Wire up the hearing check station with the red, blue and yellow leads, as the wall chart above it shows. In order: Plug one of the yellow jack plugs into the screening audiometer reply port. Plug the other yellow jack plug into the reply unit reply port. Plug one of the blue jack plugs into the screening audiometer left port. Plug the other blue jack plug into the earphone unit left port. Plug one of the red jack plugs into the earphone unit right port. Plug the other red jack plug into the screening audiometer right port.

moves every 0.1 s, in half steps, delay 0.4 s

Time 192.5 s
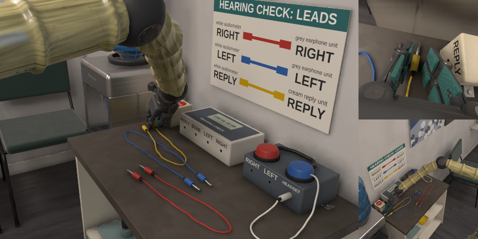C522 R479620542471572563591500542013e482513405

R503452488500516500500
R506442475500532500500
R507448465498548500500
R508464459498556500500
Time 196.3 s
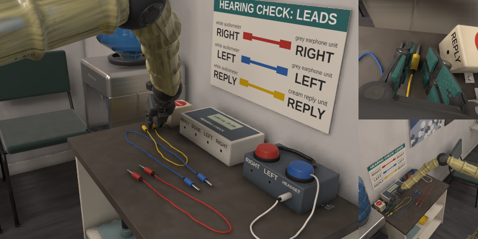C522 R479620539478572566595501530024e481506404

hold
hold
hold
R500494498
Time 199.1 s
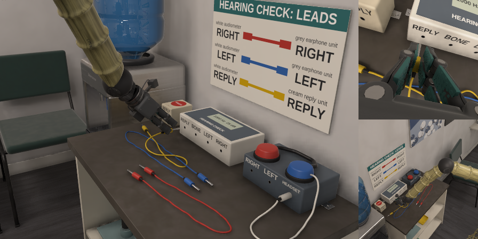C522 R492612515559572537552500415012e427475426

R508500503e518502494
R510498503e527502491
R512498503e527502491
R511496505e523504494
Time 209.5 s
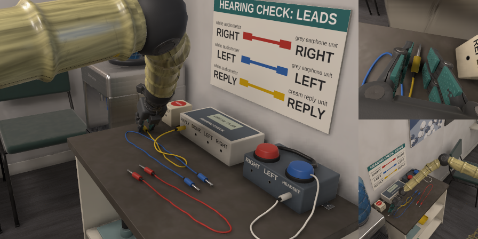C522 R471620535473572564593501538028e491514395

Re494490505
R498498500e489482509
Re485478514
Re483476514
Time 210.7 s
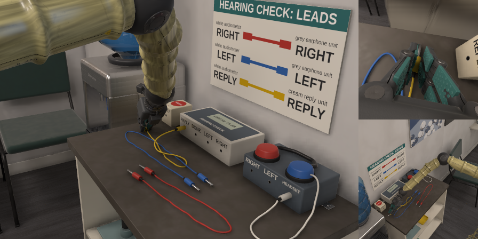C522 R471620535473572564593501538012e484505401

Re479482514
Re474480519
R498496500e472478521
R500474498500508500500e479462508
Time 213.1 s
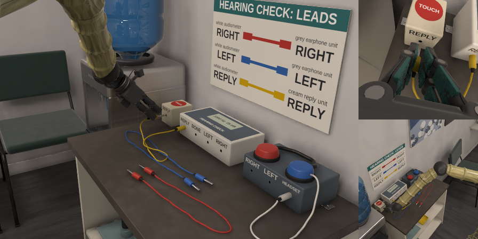C522 R477612542559572536552500414012e444494427

R504504504
R507506505500498500500
R509504505
R511500505
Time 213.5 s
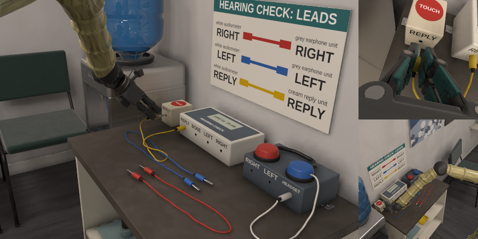C522 R478612543559572536552500414012e444494427

R511498505502500500500
R509498507
R509500505
hold
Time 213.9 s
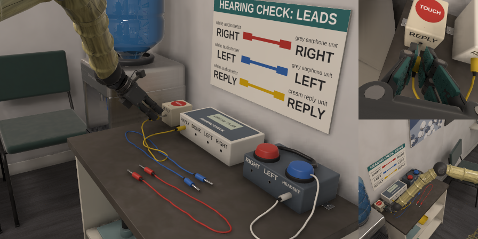C522 R479613544559572536553500415012e445496427

hold
R500500500502500498500
R498500500507500487500
R496500500516502474500
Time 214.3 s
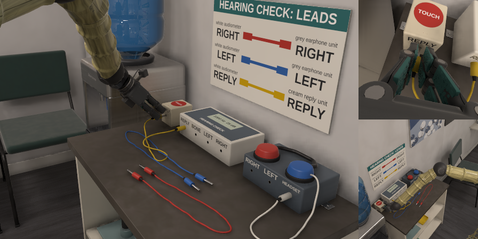C522 R481613545559572537553501415012e446497427

R496500498519502466500
R498498498520500464500e466520520
R502500500521500466500e501536508
R506502503521500470500e507544507
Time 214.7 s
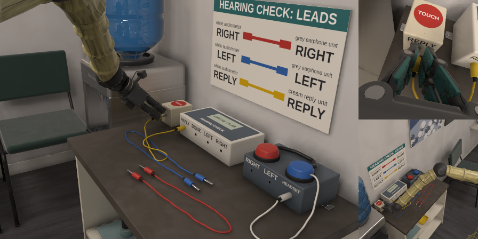C522 R481613545565564541553501415013e440496430

R517500508514502480500
R526500516
R530500517502500496500
R530502517
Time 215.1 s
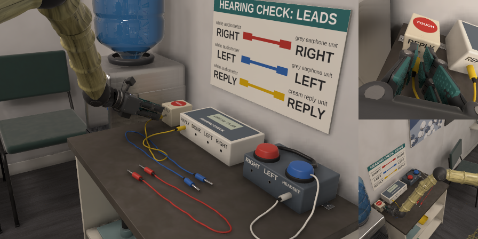C522 R480613544578540549553500415013e437502433

hold
R517500510
hold
R511500505
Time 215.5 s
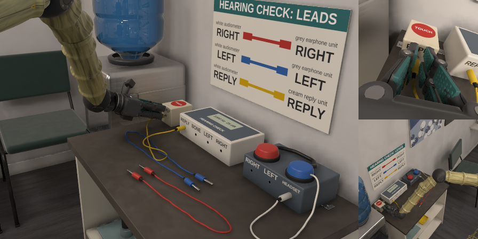C522 R483613546579536549553500415012e437505433

hold
hold
hold
R513498505
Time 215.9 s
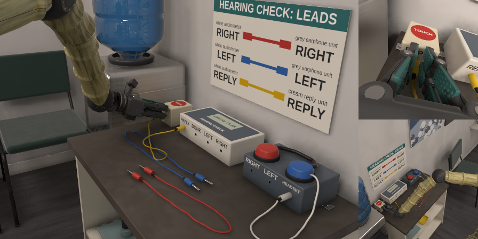C522 R484613547579536549553500415012e438506433

R515498507
hold
hold
R517498508
hold
R519498510
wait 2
R511500505
R502500502500500500511
R500500502
R500500500
hold
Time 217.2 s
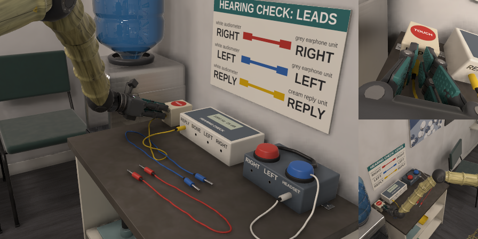C522 R484613547579536549553500415012e438506433

hold
R494502497500500500500
R489502493
R489502495
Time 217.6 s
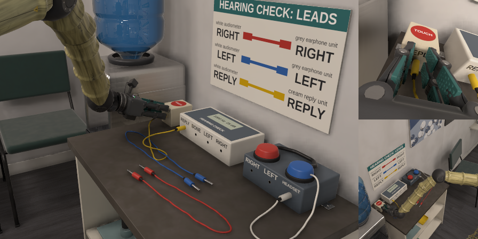C522 R484613547579536549553500415023e438506433

hold
hold
hold
R500498500500500500476
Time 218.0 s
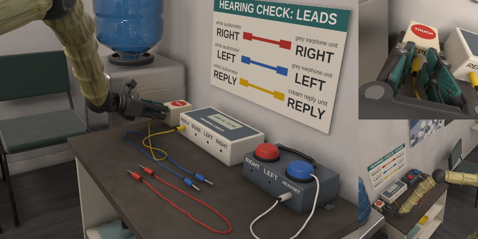C522 R483613546579536549553500415024e437505433

hold
hold
hold
hold
hold
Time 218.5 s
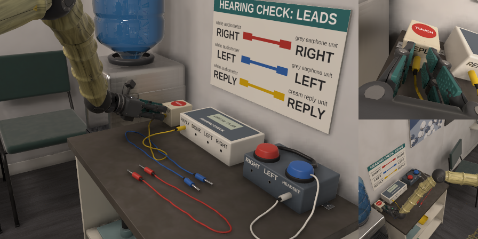C522 R482613546579536549553500415017e437505433

R500500500
R502500502
R507500505
R513500509
R517500510
hold
R513500509
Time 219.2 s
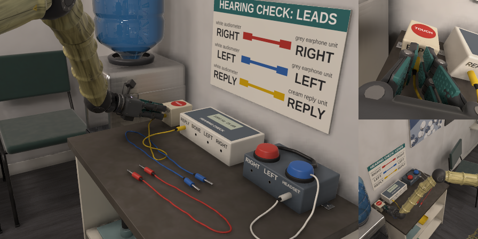C522 R482613546579536549553500415012e437505433

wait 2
R504500504
R496500498
hold
R496500498
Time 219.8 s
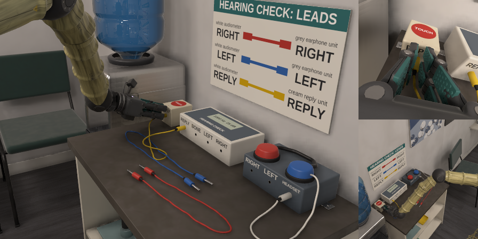C522 R483613546579537549553500415012e438506433

hold
hold
R498500498500500500515
hold
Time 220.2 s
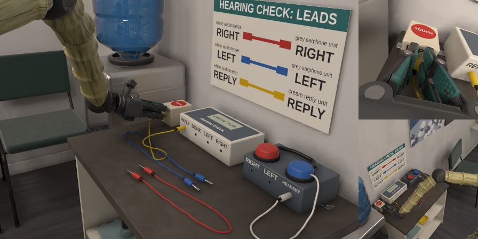C522 R483613546579536549553500415012e438505433

hold
hold
hold
hold
hold
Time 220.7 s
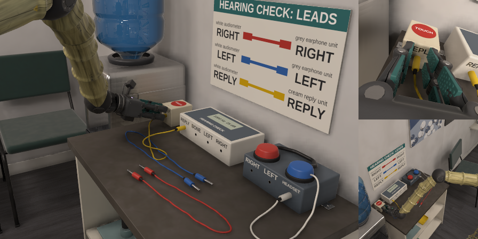C522 R482613546579535550553500415028e437505433

R493480491500506502500
R487460473500514504503e491456493
R496452442501528510500e501442486
R509460411502544516504e518444478
R528472395502554518500e531454473
R537486388500556520500
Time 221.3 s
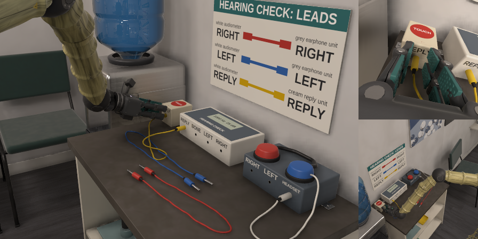C522 R481610544581537546549501413028e437501433

R539496388500558520500
R541498387502558520505
R543502387502558520500
R545502389502558520500
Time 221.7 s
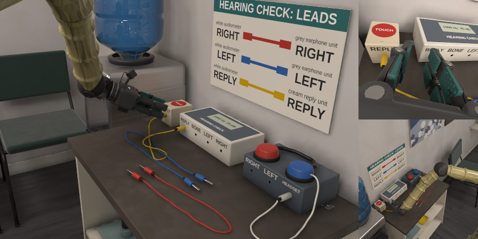C522 R486604522587547517516506401032e443491427

R543504389502558520500
R543504389502558520504
R543506389502556520500
R540508394502554520500
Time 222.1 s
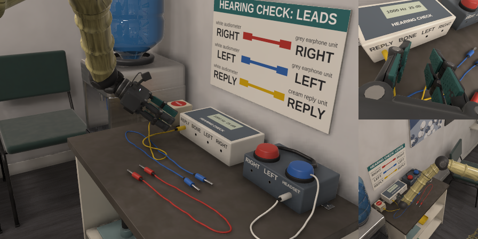C522 R494603499579558483474508404037e456488419

R532510414502546516500
R522510439501534512500
R511506469501518506500
hold
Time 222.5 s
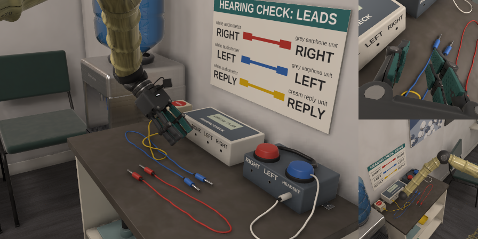C522 R503605476558569456437503422041e471487407

hold
hold
R500500498
hold
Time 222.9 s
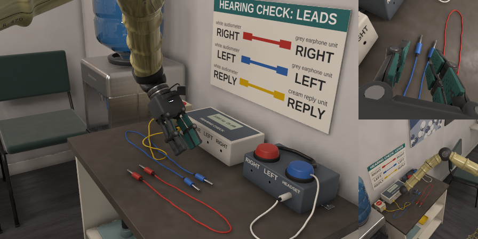C522 R506606468547572449426501433041e477488402

R505506491498502500487
R516520480
R527538467500502502500
R536550458
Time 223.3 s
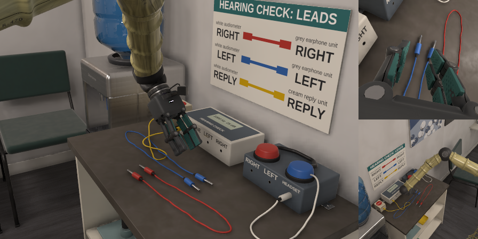C522 R506606467547572449426500433041e477488402

R534548460500502500500
R527538469
R514524482
R505510493
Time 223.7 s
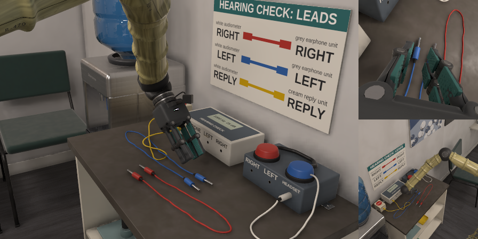C522 R511613461546572448425499434028e481492399

hold
R500498500
hold
hold
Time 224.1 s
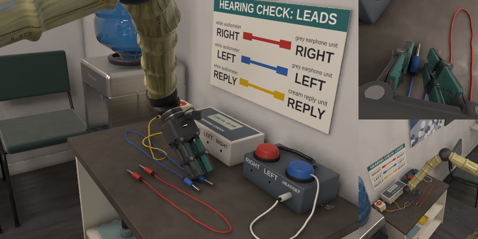C522 R515619456545572447425499434028e483495398

R500500500500500500472
hold
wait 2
R498494500500498500500
R495470507500492500500
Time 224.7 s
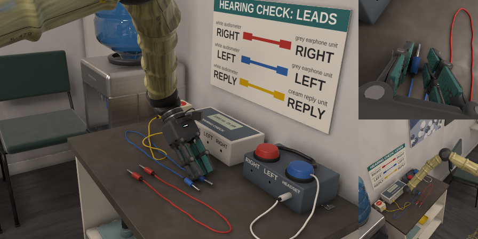C522 R515619456545572447425499434016e484495398

R491446515500482500500
R487440527500462500500
R486448540500444498500
R485464548500436498500
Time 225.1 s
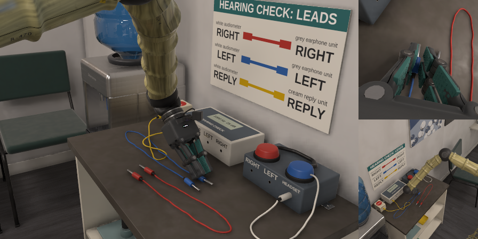C522 R515618456546572448425499433013e483493397

R485480550500434500500
R487492550500434500500
R487496550500432500500
R487500550500432500500e498474484
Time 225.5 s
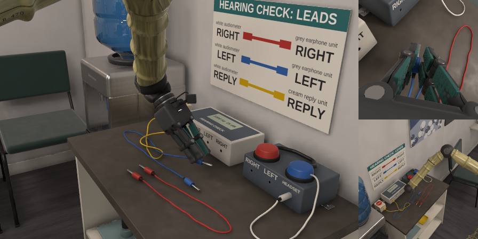C522 R513607463560572465450500413013e480481395

R489502551502432500500
R493510551502434500500
R497518549502436500500
R508530541502448500500
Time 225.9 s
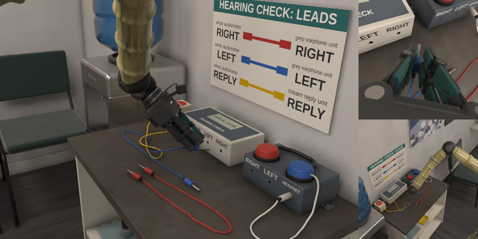C522 R510605474569572497497499400013e479475392

R515536531500464500500
R512528517500482500500
hold
hold
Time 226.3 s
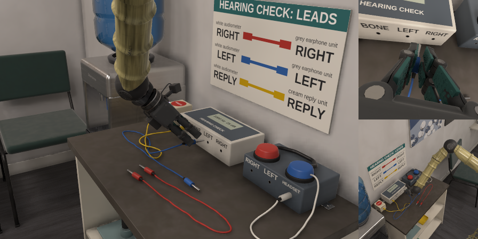C522 R510608485563572529543499410013e482475388

hold
hold
hold
R502500502
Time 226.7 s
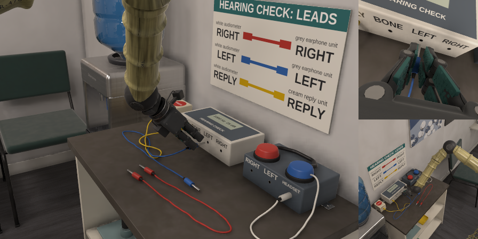C522 R511612488559572536553499415012e484478388

R504500504
R507502507500502500500
R509504507
R509502507500502500500
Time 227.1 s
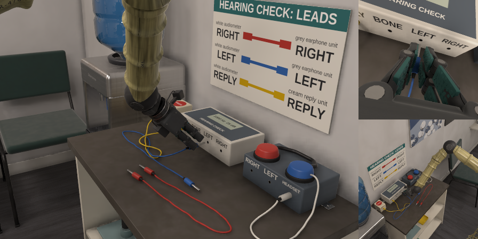C522 R512612488559572536553499415012e484479388

R511498505
R511498505
R509498505
R509500505
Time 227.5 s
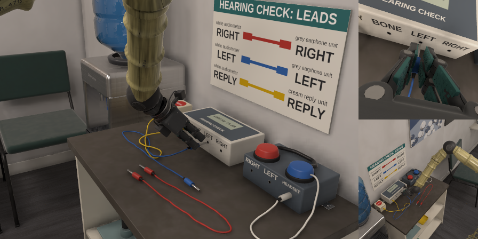C522 R513613489560572535552499415012e484480389

hold
R502498502
hold
hold
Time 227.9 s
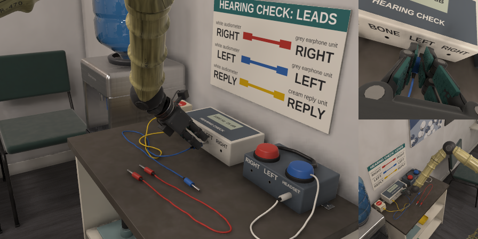C522 R515613491560572535552499414013e484480389

R502498502502500498500
R504498504503500494500
R504500502510502483500
R502500500517502472500e496518517
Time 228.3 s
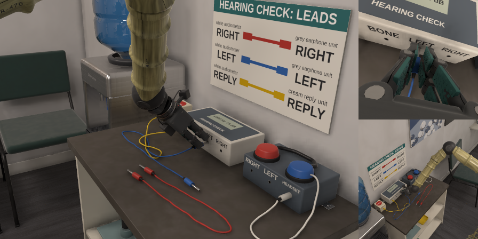C522 R516613491559572535552499414013e484481389

R498500498521500468500
R498500496521500466500
R496500496521502466500
R498502496519502470500
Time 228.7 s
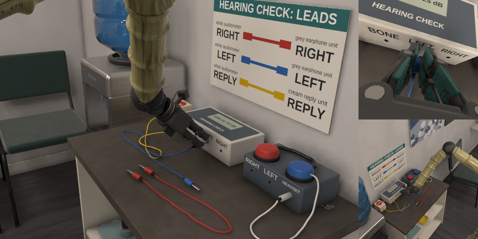C522 R516613491565566539551500414013e484483391

R502502500512502481500
R511500505e491508513
R519500510
R528500515
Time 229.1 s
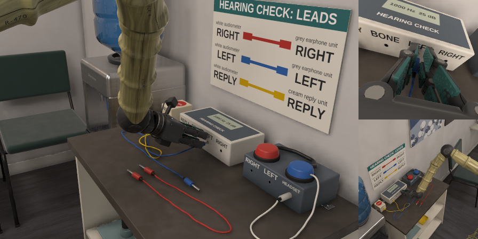C522 R515613491578542547552500414013e483490396

R530500515
R532502517
R521502510
hold
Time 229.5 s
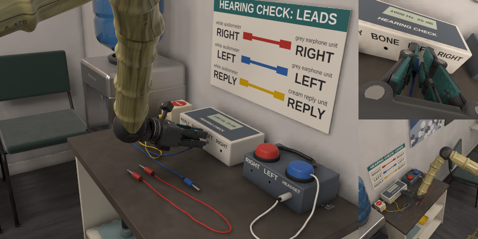C522 R516613491580537548551500414013e482490397

hold
R506502501
R500502496
R497502494
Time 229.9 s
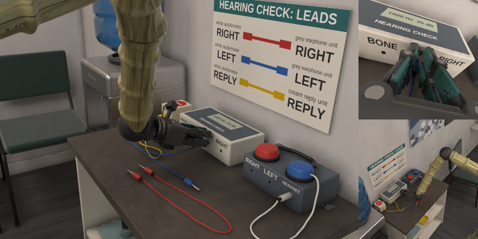C522 R518613493580537548552500414012e483491397

hold
R498500496
hold
R500500500500500500500
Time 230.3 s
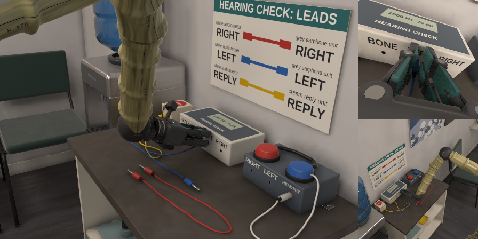C522 R518613493580536549552501414012e483491397

hold
hold
hold
hold
hold
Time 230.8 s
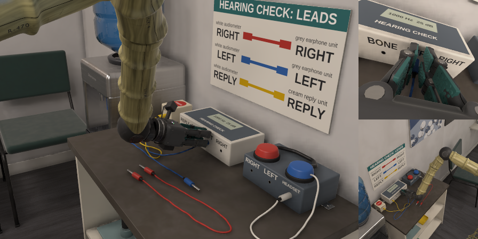C522 R518613493580535549552501414012e483492397

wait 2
R500500500500500500515
hold
R500500498498502500500
hold
R498500500
hold
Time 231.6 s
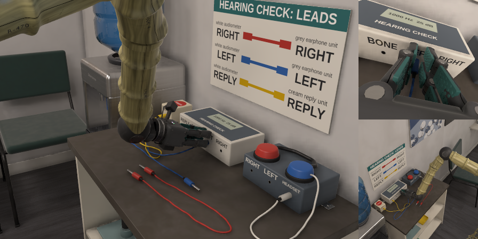C522 R518613492580535549552501415027e483492397

hold
R498496498
R489478491500506502500
R478458482498516504503
R471452469501534510500
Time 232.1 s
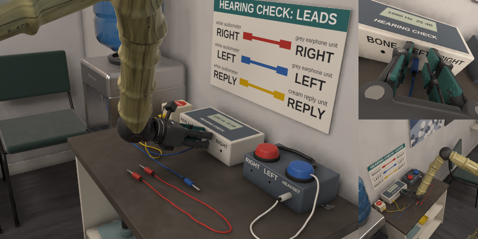C522 R518613492580536548551500414028e483492397

R468462461502550516500
R472478459502558520500
R476488458504560520504e493502509
R480496458504560520500e497510508
